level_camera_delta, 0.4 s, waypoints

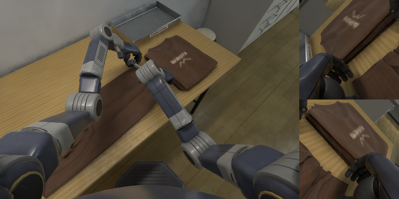R 50 587 419, 0 100 0, 57 0 82, 36, tips 15 21 124, 21 72 125, 4 72 125, -13 73 122, -28 75 110. L -87 586 557, 0 100 0, -84 -1 -54, 35, tips 15 -22 124, 21 -72 125, 4 -72 125, -12 -73 122, -27 -75 110. Base. Head 0 60. Camera 1448, 0 87 49, 100 0 0

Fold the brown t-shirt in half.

R502541497500500500501t500500500i500500500m500500501r500500500l500500500 L502541498500500500499t500500500i500500500m500501500r500500500l500500500 B500500500 E500500
